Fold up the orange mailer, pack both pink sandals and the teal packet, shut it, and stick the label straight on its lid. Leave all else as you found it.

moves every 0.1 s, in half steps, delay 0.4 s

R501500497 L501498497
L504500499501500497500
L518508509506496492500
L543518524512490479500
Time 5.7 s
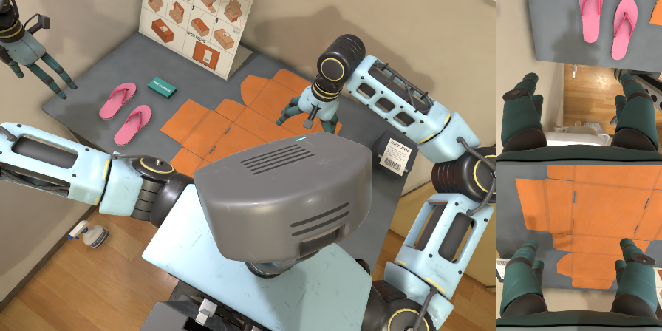C564 R553645348500600500410500544112t519434631i519566631m481566631r481434631e609601296 L387649375500600500590500456111t519566631i519434631m481434631r481566631e407594301

L577530545520480462500e492520507
L615536567527470444500e488530510
L652532587531458424500e485540513
R501498497 L686516600528444401500e482552516
L708488612520430381500
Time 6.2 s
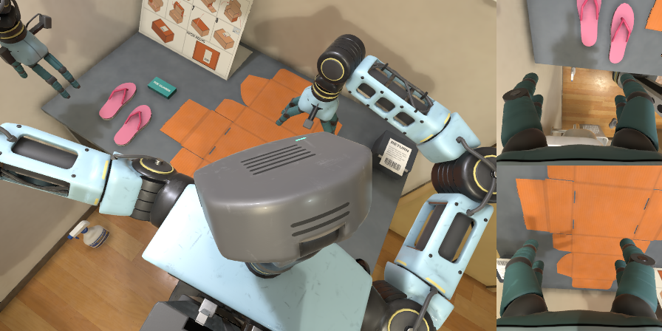C564 R553645348500600500410500544112t519434631i519566631m481566631r481434631e609601296 L389650377504600502590497457111t519566631i519434631m481434631r481566631e407595301

L718456617503418361500
L712426619481410345500
L694404614456408329500
L666400610430410321500
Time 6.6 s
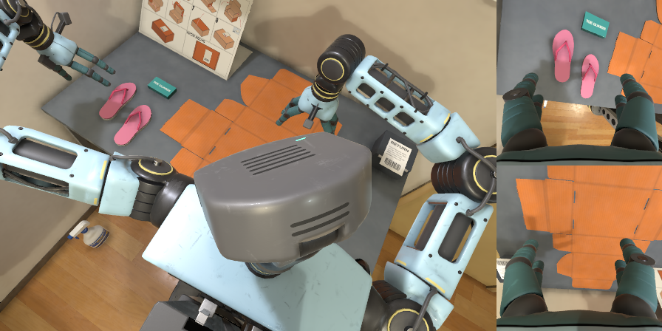C564 R553645348500600500410500544112t519434631i519566631m481566631r481434631e609601296 L411655390537591521591469474111t519566631i519434631m481434631r481566631e404601303

L638414602402416317500e503566551
L618448591378426320500e509562558
L613490574357438328500e514554560
L618534550342450341500e519544563
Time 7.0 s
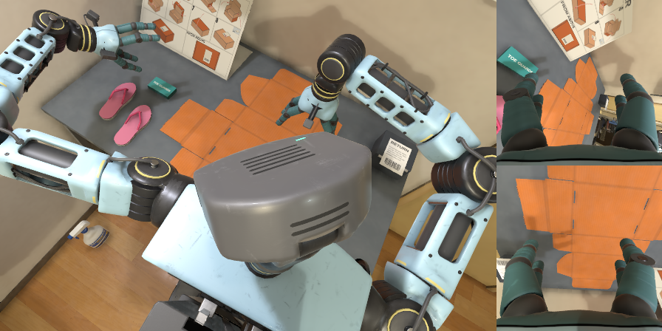C564 R553644348500600500410500544112t519434631i519566631m481566631r481434631e609601296 L446646410577544547544411513111t519566631i519434631m481434631r481566631e402611308

L631572516333462359500e526534565
L642596479331472380500e527524561
L647608442336480404500
L644604410345486426500
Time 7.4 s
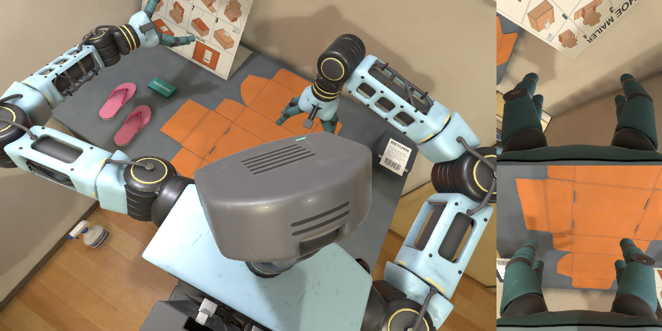C564 R553644348500600500410500544112t519434631i519566631m481566631r481434631e609601296 L467634427571501570442444560111t519566631i519434631m481434631r481566631e403620317

L633594388360492447500
L614576381377496462500
L591558388401500476500e520500531
L566540409425500488500e516498526
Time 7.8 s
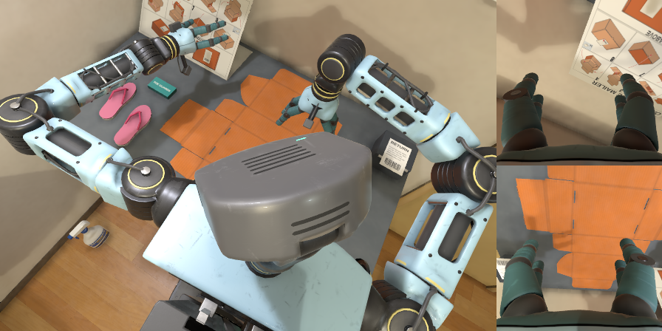C564 R553644348500600500410500544112t519434631i519566631m481566631r481434631e609601296 L488647428564521574429553546111t519566631i519434631m481434631r481566631e407625326

Re500498500 L541524435452502494500e512492519
L522512464474502498500
hold
hold
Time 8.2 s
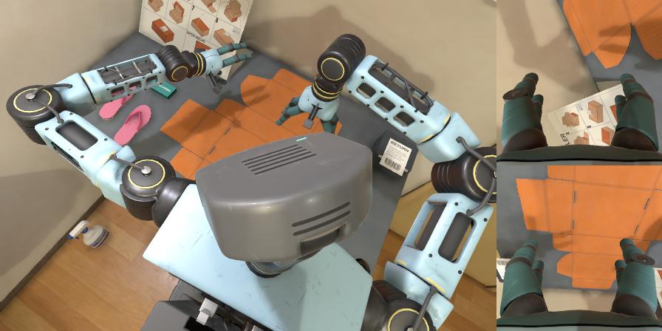C564 R553644348500600500410500544112t519434631i519566631m481566631r481434631e609601296 L507662410570550551447584491111t519566631i519434631m481434631r481566631e411626332

hold
hold
hold
hold
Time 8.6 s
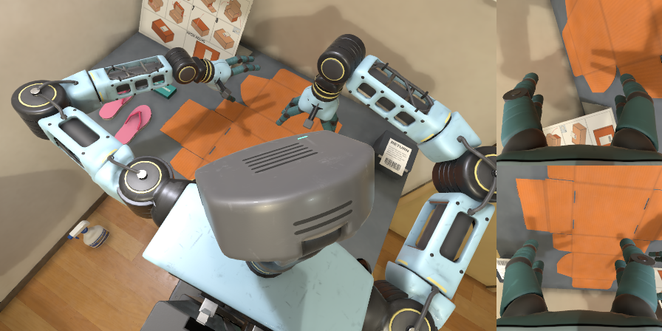C564 R553645348500600500410500544112t519434631i519566631m481566631r481434631e609600296 L513666402572557539450582473111t519566631i519434631m481434631r481566631e412625334

L501498496
L501496496
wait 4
B496502499
B488507498
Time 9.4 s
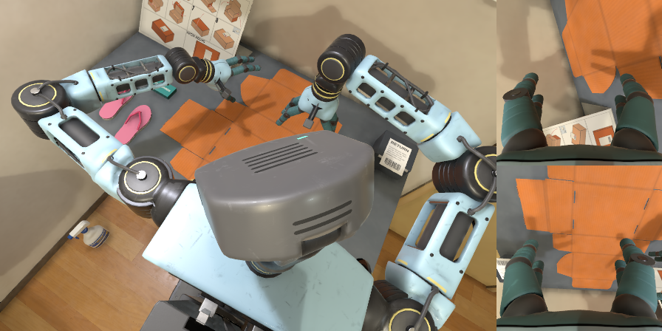C564 R553644348500600500410500544112t519434631i519566631m481566631r481434631e609600296 L513665402572557539450582473111t519566631i519434631m481434631r481566631e412625334

B478514496
B468520495
L494496494 B460524493
B453528492
B448532490
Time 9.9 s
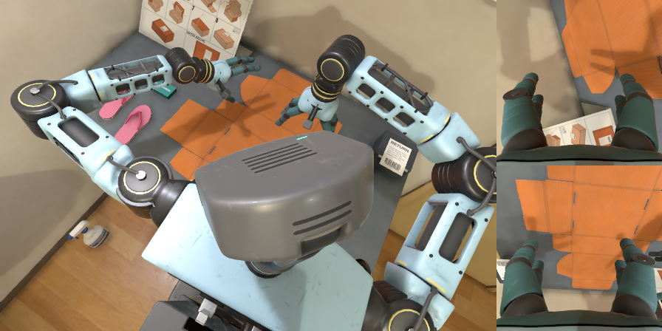C564 R552645347500600499411500545112t519434631i519566631m481566631r481434631e607600295 L512666401572558538449582473111t519566631i519434631m481434631r481566631e411625333

B443535490
B440537489
B439537489
B440537489
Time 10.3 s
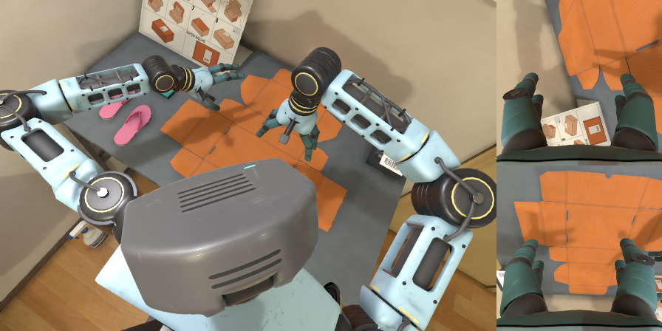C564 R538644336500600500411500546112t519434631i519566631m481566631r481434631e593600284 L499665391573557537449582474111t519566631i519434631m481434631r481566631e397625325

B442535490
B446533491
B452530492
B458526493
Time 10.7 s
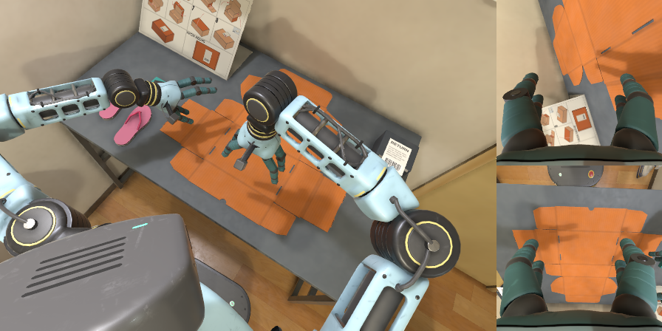C564 R516644320500600500413500549112t519434631i519566631m481566631r481434631e569600266 L479665376574557535448582475111t519566631i519434631m481434631r481566631e375625314

B466521494
B475515495
B485509497
hold
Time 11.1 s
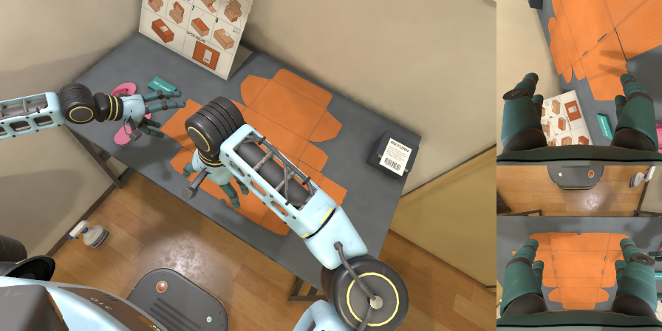C564 R496644306500600500414500551112t519434631i519566631m481566631r481434631e548600251 L460665363575557533448582477111t519566631i519434631m481434631r481566631e355625304

hold
hold
hold
hold
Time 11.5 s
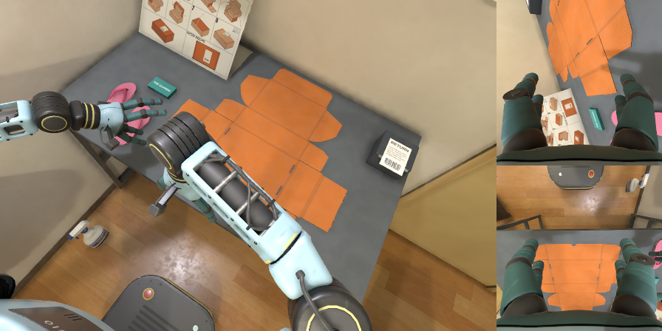C564 R485644299500600500415500553112t519434631i519566631m481566631r481434631e537600243 L450665357576557532447582478111t519566631i519434631m481434631r481566631e344625300

hold
hold
hold
R548518494508500512500t500507500i500493500m500493500r500507500 L510512499501532510500t500493500i500507500m500507500r500493500
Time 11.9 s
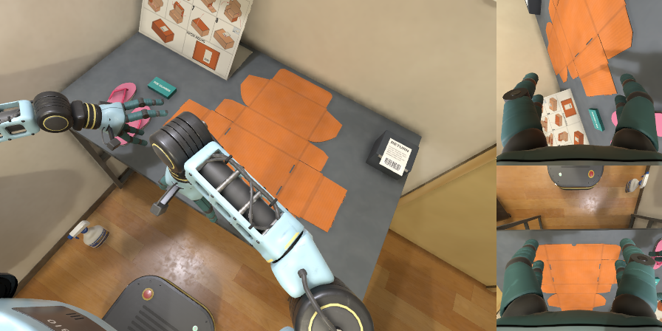C564 R486645300500600500415500553112t519434631i519566631m481566631r481434631e536600243 L451665357575558532447582477111t519566631i519434631m481434631r481566631e344625300

R595536490515500522500t500512500i500488500m500488500r500512500 L519522500501566518500t500488500i500512500m500512500r500488500
R638554485521500533500t500511500i500489500m500489500r500511500 L531528499501594525500t500488500i500512500m500512500r500488500
R654560484521500535500t500511499i500489499m500489499r500511499 L541528498501606525500t500489500i500511500m500511500r500489500
R656562483522500537500t500511500i500489500m500489500r500511500e592574377 L542534493503604522500t500489500i500511500m500511500r500489500
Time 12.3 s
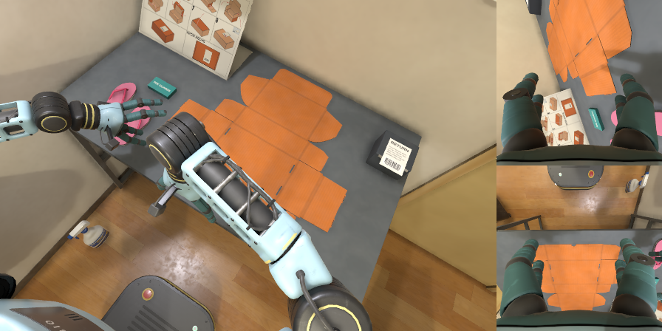C564 R485644300500600500415500552112t519434631i519566631m481566631r481434631e536600243 L450665357575557532447582477111t519566631i519434631m481434631r481566631e344625299

R652560485521500535500t500511500i500489500m500489500r500511500 L539542492502598520500t500489500i500511500m500511500r500489500
R650560485523500535500t500512500i500488500m500488500r500512500 L534554489501576516500t500489500i500511500m500511500r500489500
R652562485523500535500t500512500i500489500m500489500r500511500 L530566489502554512500t500489500i500511500m500511500r500489500e598520539
R654562484523502535500t500512500i500489500m500489500r500511500 L524576489502530508500t500489500i500511500m500511500r500489500e565520522
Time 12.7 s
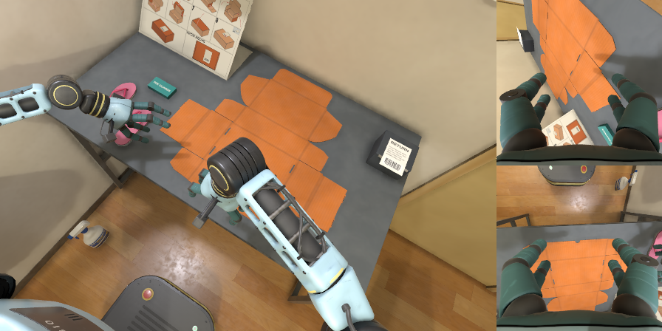C564 R503651299485598509416482552090t519448631i519553631m481553631r481447631e552610230 L454670357574567500433574503089t519552631i519447631m481447631r481553631e354626309

R654564482523502535500t500512500i500488500m500488500r500512500 L519578488t500488500i500511500m500511500r500489500
R646568484523502535500t500511500i500488500m500488500r500512500 L512558490t500488500i500512500m500512500r500488500
R634574488522500531500t500505500i500489500m500489500r500511500 Lt500494500i500511500m500511500r500489500
R594580494515500522500t500504500i500494500m500494500r500506500e496540508 Lt500496500i500506500m500506500r500494500
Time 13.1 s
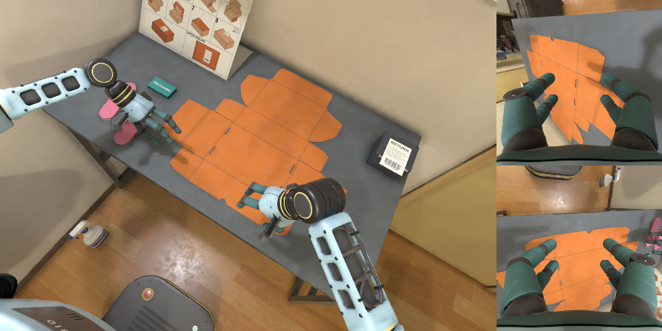C564 R527661297465591521422459548062t519462631i519540631m481540631r481460631e563621211 L460678355560573468435568535063t519538631i519459631m481459632r481541631e372629319

R551582501510500514500t500504499i500496499m500496499r500504499 Lt500498499i500503499m500503499r500497499
R512584505t500509497i500488496m500488496r500512496 Lt500493499i500508498m500508498r500492498
R492578509t500499500i500499500m500499500r500501500 Lt500499500i500502500m500502500r500498500
R487556506t500497501
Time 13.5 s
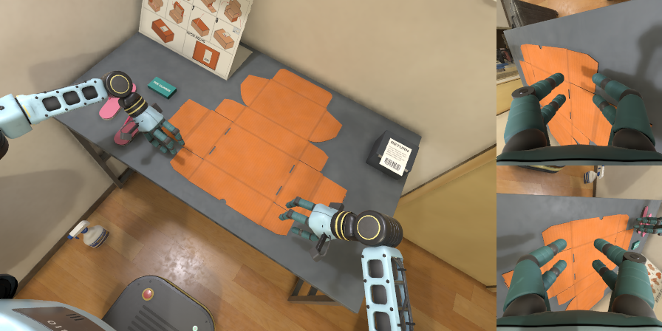C564 R550672295447579531433439542036t519475631i519527632m481527632r481473632e564630202 L462689354557574465437567539036t519525631i519472632m481472632r481528632e377632320

hold
Li500499500m500499500r500501500
hold
hold
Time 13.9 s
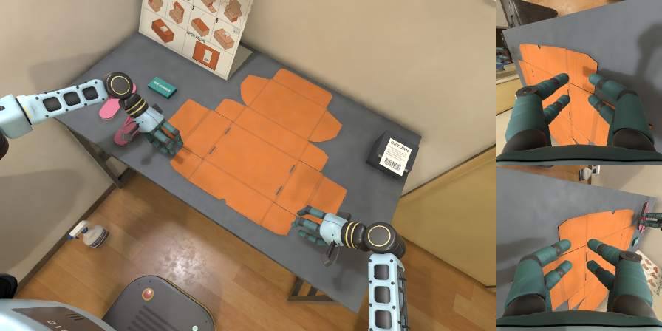C564 R557685296442574535437433539022t519481630i519519630m481519630r481481630e563635204 L462689354557575465436567539025t519520631i519479631m481479631r481521631e377632320

hold
hold
hold
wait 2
R497514499 L497518499
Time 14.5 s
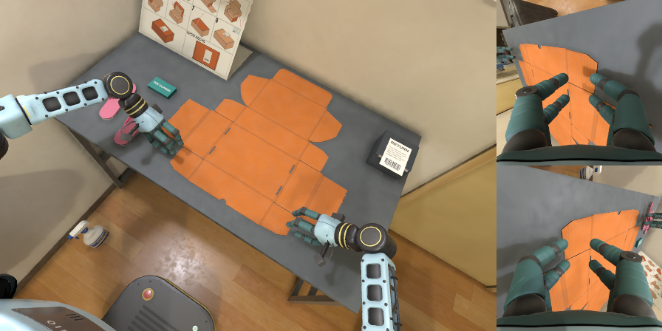C564 R555689297443574535437433539030t519477631i519523631m481523631r481477631e563637205 L462689354557575465436567539029t519523631i519477631m481477631r481523631e377631320

R496532501 L496534499497500499500
R494540502 L496542499
R494536502 L497536499
R496526499 L501526496
R497518499 L501518497
R499510496 L499510498
R499504498
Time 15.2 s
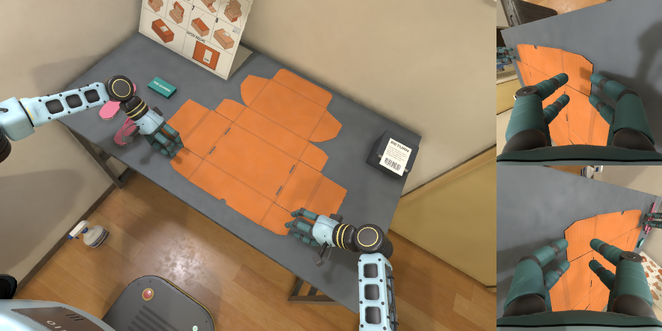C564 R555693297443574535437433539030t519477631i519523631m481523631r481477631e563639206 L462693354557574465437567538029t519523631i519477631m481477631r481523631e378633320

Rr500499500 Lt500501500
L499502498
Rr500498500 Lt500502500
Lt500503500r500502501
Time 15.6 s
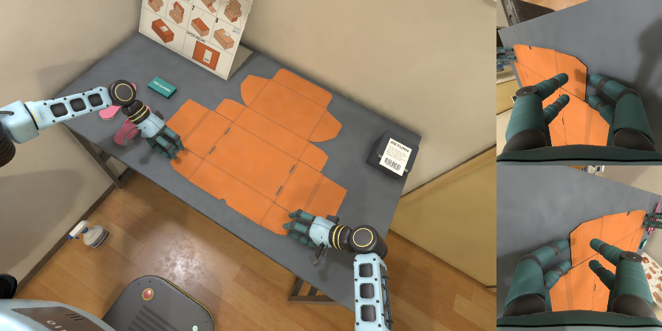C564 R555696297443574535437433539030t519477631i519523631m481523631r481478631e562640206 L462697354557574464437567538029t519522631i519477631m481477631r481522631e379635320

R496500501t500498501 L503500497r500503501
R489496505t500497501r500497501 L510496493t500503501
R482494510 L517494488t500503501
R477496513r500497501 L522496485t500503501r500503501
R474496504t500498500e501492497 L514496479r500503501
R473498487 L499498469
